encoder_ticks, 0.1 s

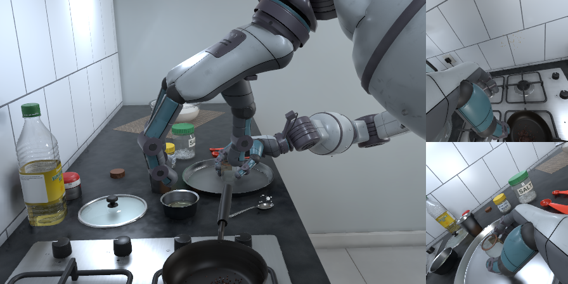R joints 51 60 -25 127 18 -48 123, 750 -250 930, 58 69 -43, 76 -65 0, 45, tips 23 23 153, 35 88 155, 9 89 154. L joints 122 54 -58 98 62 -96 62, 819 332 1186, 9 -16 -98, -91 -41 -2, 74, tips 21 -10 153, 30 -104 154, 6 -105 154. Torso joints 348. Camera 811 789 1358, -1 -95 -31, -100 2 -2
2629,2731,1760,3489,2248,1503,3448,45,23,23,153,35,88,155,9,89,154,3438,2660,1391,3161,2759,959,2751,74,21,-10,153,30,-104,154,6,-105,154,348

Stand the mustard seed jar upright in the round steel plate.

2637,2766,1769,3503,2285,1502,3445,64,22,14,153,34,100,155,9,102,154,3401,2650,1409,3222,2758,979,2852,70,21,-12,153,31,-104,154,6,-103,154,347
